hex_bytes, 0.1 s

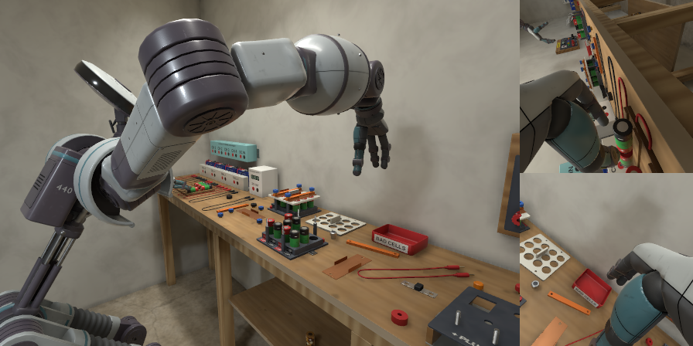R 304 152 786, 0 100 0, 70 0 72, 119, tips 21 -14 152, 30 130 154, 6 130 155. L -449 409 1630, 76 37 53, -58 3 81, 22, tips 21 -29 154, 22 -88 155, 9 -54 93. Base. Camera 464, -1 20 98, 100 3 0

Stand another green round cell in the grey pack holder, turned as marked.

8008008008008008000008008008008008008008008008008287F981881381E81ED1D800800800800800800800800800800800800
